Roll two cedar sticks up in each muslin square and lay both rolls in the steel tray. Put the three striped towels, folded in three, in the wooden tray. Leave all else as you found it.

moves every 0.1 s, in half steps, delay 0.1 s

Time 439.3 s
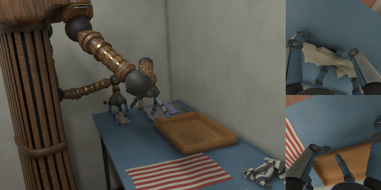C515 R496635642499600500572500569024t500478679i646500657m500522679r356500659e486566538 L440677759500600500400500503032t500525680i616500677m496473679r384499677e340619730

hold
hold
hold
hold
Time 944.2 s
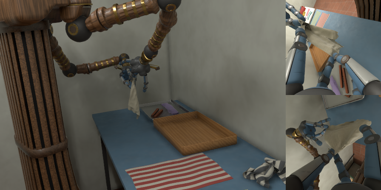C515 R474594710456563564437529428000t500494682i616500677m498512684r384500677e526483587 L469618753518561423402515488000t500510682i623500675m500493682r384500677e355585785

R496500505506476474500 L491488511512502502500
R495500506504478475500 L491488511512502502500
R496500505503488484500
L497496500
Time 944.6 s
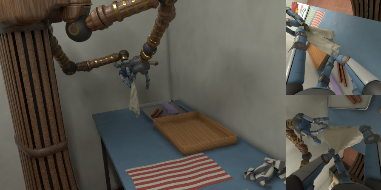C515 R474594711458569559456541420000t500494682i616500677m498512684r384500677e525476595 L468616755517567428402515491000t500510682i623500675m500493682r384500677e354582787

hold
hold
hold
hold
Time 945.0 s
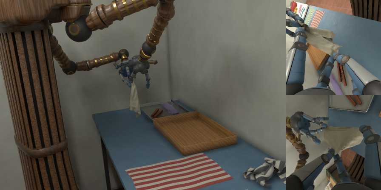C515 R474594711459569559456542420000t500494682i616500677m498512684r384500677e525475595 L468616755517567428402515491000t500510682i623500675m500493682r384500677e354582787

R498498499 L498500499
R500498497
hold
hold
